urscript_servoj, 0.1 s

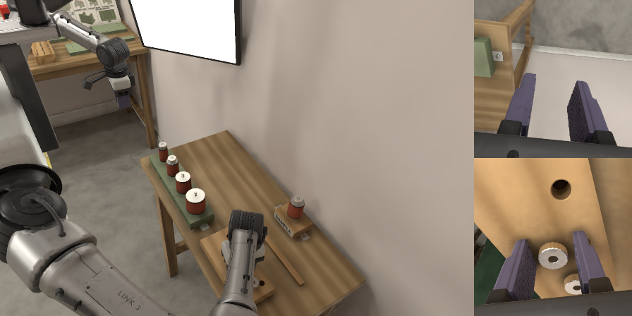R joints 67 68 -86 118 74 -79 -26, 419 -339 41, 0 0 -100, 98 -22 0, 40. L joints 120 71 -122 137 94 -81 -122, 349 310 188, 0 0 -100, 7 100 0, 35. Torso joints 273. Base. Camera 131 -699 842, 42 61 -67, 85 -53 6
servoj([1.1674, 1.1825, -1.5014, 2.0571, 1.2944, -1.3734, -0.4542]) # right
rq_move(146) # right
servoj([2.1025, 1.2464, -2.1348, 2.3908, 1.6395, -1.4173, -2.1235]) # left
rq_move(159) # left
set_torso([0.273])
set_base([0.000, 0.000, 0.0000])

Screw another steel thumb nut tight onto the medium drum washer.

rq_move(211) # right
